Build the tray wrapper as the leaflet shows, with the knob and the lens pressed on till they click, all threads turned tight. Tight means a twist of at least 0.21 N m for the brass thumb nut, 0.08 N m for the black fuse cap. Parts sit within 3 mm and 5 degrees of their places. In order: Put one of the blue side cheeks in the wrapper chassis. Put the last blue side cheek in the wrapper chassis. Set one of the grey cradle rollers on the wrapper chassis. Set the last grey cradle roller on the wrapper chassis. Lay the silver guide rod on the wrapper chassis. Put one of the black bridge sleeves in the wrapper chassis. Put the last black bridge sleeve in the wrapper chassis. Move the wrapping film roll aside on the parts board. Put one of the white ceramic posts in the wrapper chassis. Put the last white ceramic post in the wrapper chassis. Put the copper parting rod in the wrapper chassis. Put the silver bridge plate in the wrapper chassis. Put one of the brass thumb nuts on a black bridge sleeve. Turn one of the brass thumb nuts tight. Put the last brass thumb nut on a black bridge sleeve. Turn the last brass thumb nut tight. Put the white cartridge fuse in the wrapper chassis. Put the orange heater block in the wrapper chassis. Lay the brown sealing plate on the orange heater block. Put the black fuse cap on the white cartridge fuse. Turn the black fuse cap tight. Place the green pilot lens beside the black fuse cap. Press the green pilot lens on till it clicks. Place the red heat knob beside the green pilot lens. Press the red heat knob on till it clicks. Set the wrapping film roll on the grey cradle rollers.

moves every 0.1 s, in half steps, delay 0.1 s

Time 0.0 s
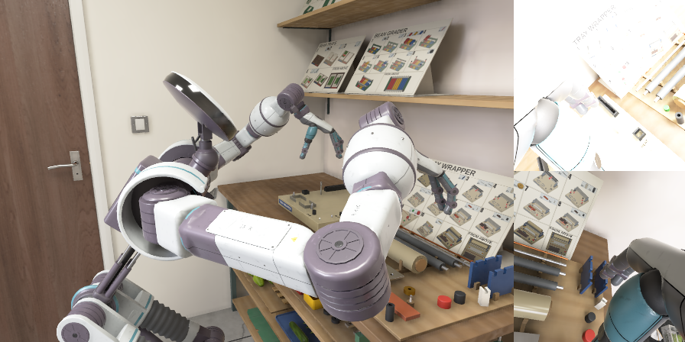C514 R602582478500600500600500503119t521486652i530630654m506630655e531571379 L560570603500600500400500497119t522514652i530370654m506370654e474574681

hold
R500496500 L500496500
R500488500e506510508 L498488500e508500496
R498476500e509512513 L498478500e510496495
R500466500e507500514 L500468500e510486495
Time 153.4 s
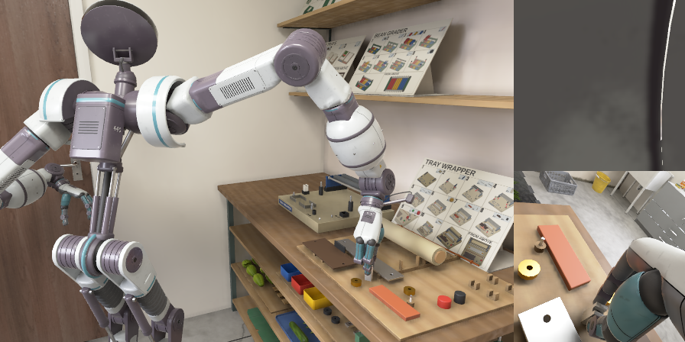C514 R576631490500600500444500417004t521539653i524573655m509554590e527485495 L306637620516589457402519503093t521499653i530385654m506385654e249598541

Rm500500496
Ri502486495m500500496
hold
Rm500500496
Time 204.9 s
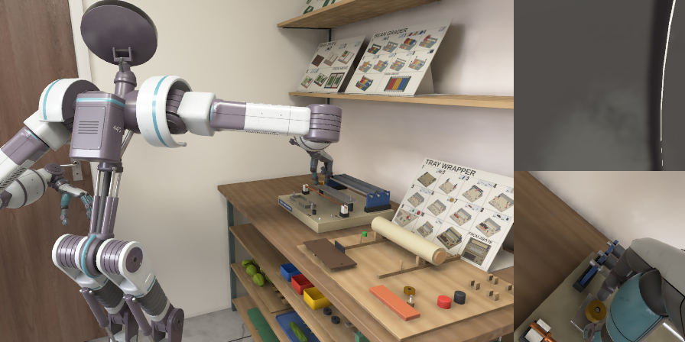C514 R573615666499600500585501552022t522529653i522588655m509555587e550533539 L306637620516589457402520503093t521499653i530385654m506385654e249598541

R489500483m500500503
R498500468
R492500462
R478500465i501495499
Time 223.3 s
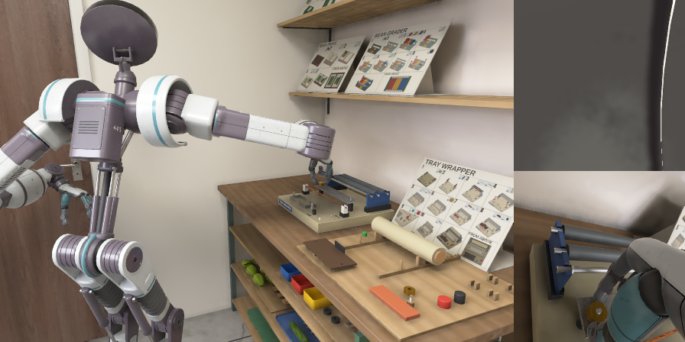C514 R573615667500600500596500472017t518532653i527584655m509556579e548550560 L306637620516589457402519503093t521499653i530385654m506385654e249598541

Rt502499500i498500500m500500507
R500494500t501501500m499499506
R500486500t501501500i500499500m499499506
R500474500m500500502
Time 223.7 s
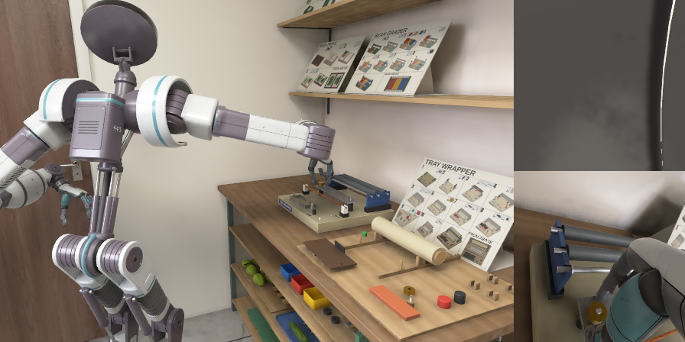C514 R573615667500600500596500472023t521528653i523588654m509555589e548550560 L306637620516589457402519503093t521499653i530385654m506385654e249598541

R500466498m500500502
R501460490500500498500i499499500
R501460476498500496500t500498500i499501500
R505466452498502494500
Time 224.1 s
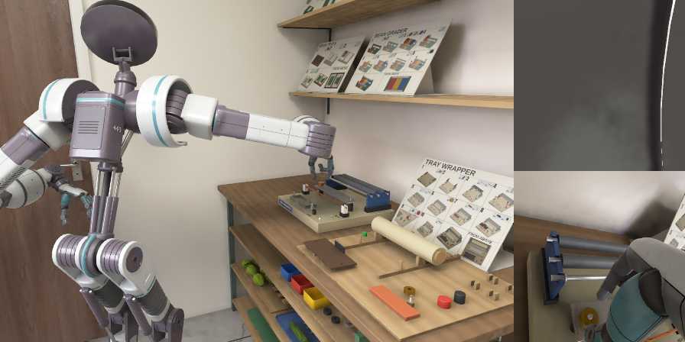C514 R573608666501600500596500472022t521529653i523588655m508555592e549548558 L306637620516589457402520503093t521499653i530385654m506385654e249598541

R506476430497502490500
R509488406495502486500
R510496392495504484500
R512502384493504484500
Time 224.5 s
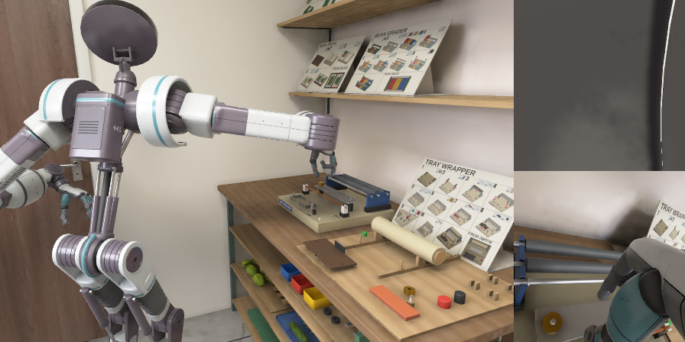C514 R575603651509600498595491470024t521527653i522589655m508555593e550539546 L306637620517589457402520503093t521499653i530385654m506385654e249598541

R510504382493504484500
R510506382493504484500
R512506384493504484500
R512508382495506488500e479422439
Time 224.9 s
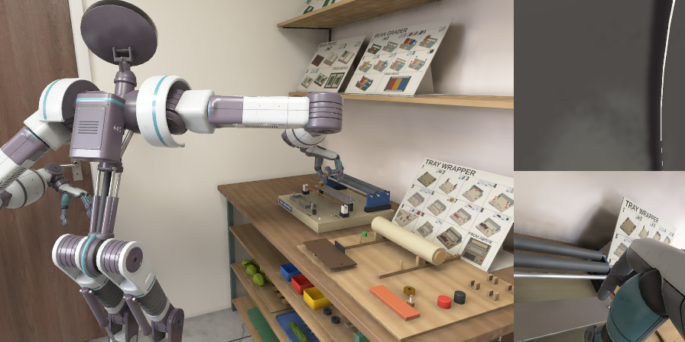C514 R578603626522597494592477468024t521527653i522589655m508555593e548522529 L306637620517589457402520503093t521499653i530385654m506385654e249598541

R512506382495506490500
R512506382496504494500
R512508382496504498500
R514506383498504500500
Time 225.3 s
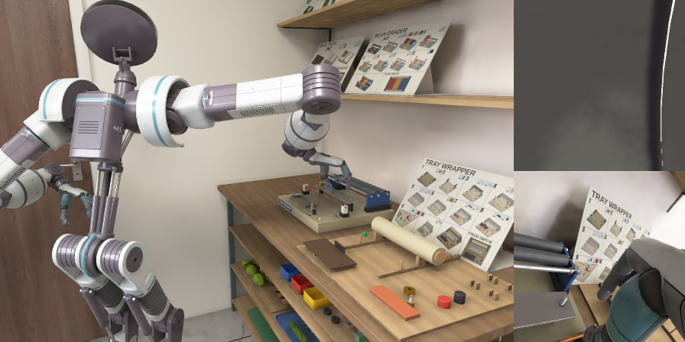C514 R580605603530595490589469467024t521527653i522589655m508555593e543504516 L306637620517589457402520503093t521499653i530385654m506385654e249598541

R514508383500504500500
R514508381500504500500e458430458
R514508381498504502500e458438460
R514508383500504502500
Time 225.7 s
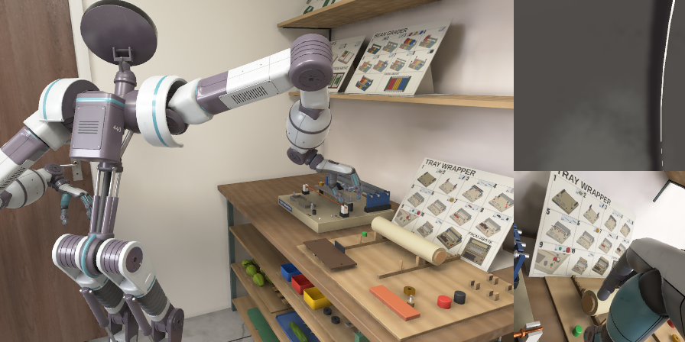C514 R584607574530595488587467464024t521527653i522589655m508555593e534487506 L306637620517589457402520503093t521499653i530385654m506385654e249598541

R514508383500504500500
R514508381498504500500
R514510381500506500500
R514514383
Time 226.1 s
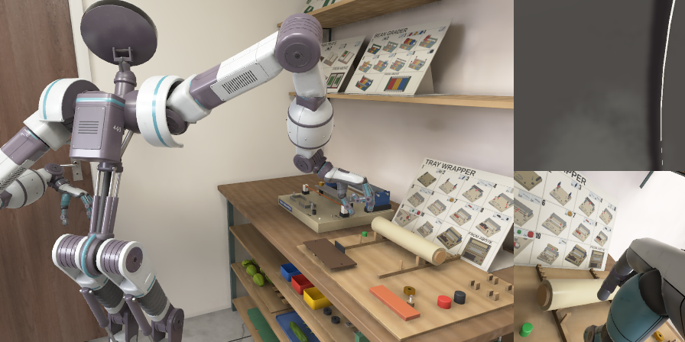C514 R587609548530595487587468462024t521527653i522589655m508555593e526475500 L306637620517589457402520503093t521499653i530385654m506385654e249598541

R514518385500504500500
R514522385498504500500
R514526385500504502500
R514528385502504504500
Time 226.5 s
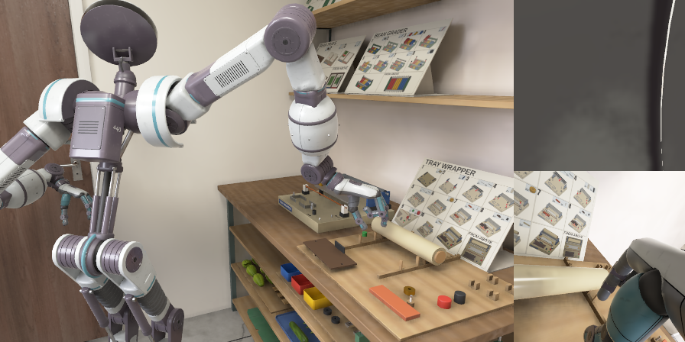C514 R590613522529595486585468459024t521527653i522589655m508555593e521470496 L306637620517589457402520503093t521499653i530385654m506385654e249598541

R514528385502504506500
R516530385505504512500
R516528383509504519500
R516528387511504523500e480508469
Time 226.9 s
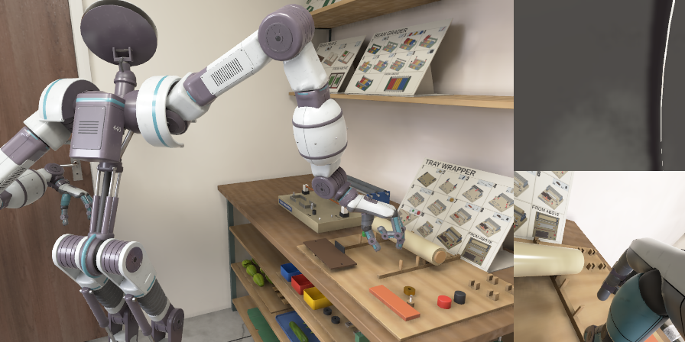C514 R592618500525596487586472456024t521527653i522589655m508555593e518471492 L306637620517589457402520503093t521499653i530385654m506385654e249598541

R518528397513504527500e491512479
R515528415513504525500e510514503
R511524439509502519500e519514513
R508520466505502510500e517514511
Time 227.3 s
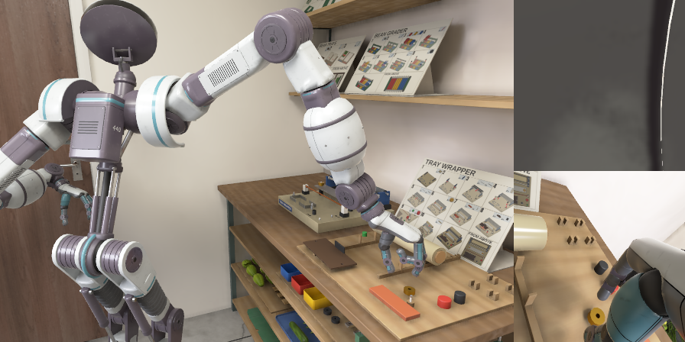C514 R595626475505600497587494452025t521527653i522589655m508555593e516473488 L306637620517589457402520503093t521499653i530385654m506385654e249598541

R503514484e512512507
R500506494500500502500e506506502
Re502502500
hold
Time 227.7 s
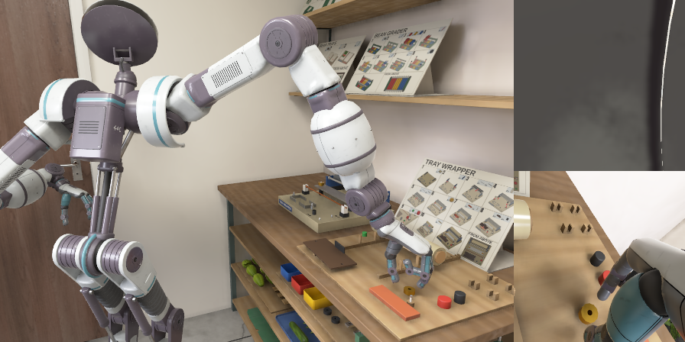C514 R596629470500600500587500451025t521527653i522589655m508555593e519475489 L307637620516589457402519503093t521499653i530385654m506385654e249598541

hold
R502506502
R504512500
R506522500
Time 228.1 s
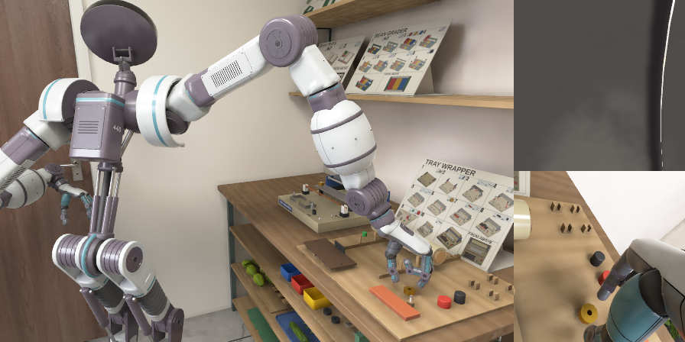C514 R596630470500600500587500451025t521527653i522589655m508555593e519476489 L306637620516589457402520503093t521499653i530385654m506385654e249598541

R508528500
R506524500
R502516500
R498508500
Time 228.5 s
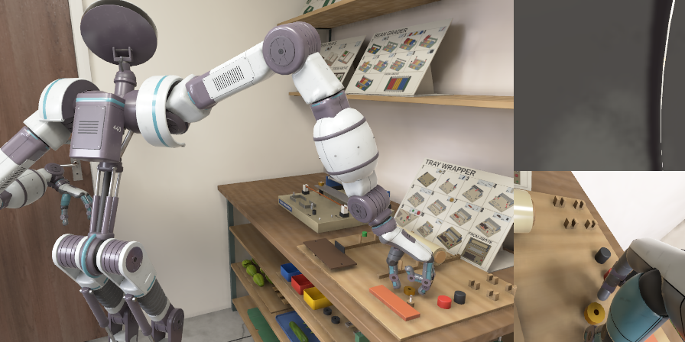C514 R598635470499600500587501451025t521527653i522589655m508555593e521480489 L306637620517589457402520503093t521499653i530385654m506385654e249598541

hold
hold
Rt500502500i500499500
Rt500505500i500496500
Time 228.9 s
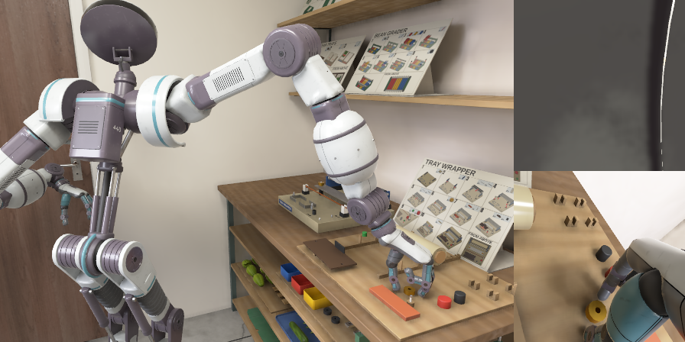C514 R597636470500600500587500451024t521527653i522589655m508555593e521481488 L306637620517589457402520503093t521499653i530385654m506385654e249598541

hold
Rt500504500i500496500
Rt500504500i500496500
Ri500496500
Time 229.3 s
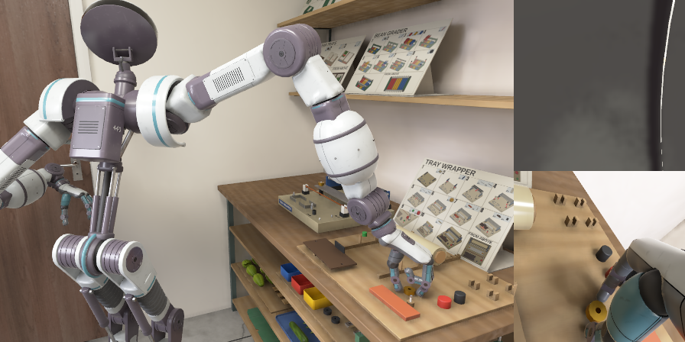C514 R597636470500600500587500451017t521532653i523585655m508555593e521481488 L306637620516589457402519503093t521499653i530385654m506385654e249598541

Rt500504500i500495500
Rt500504500i500495500
Ri501495500
Rt500501499i500498499
Rt501505498i501494498m500500498
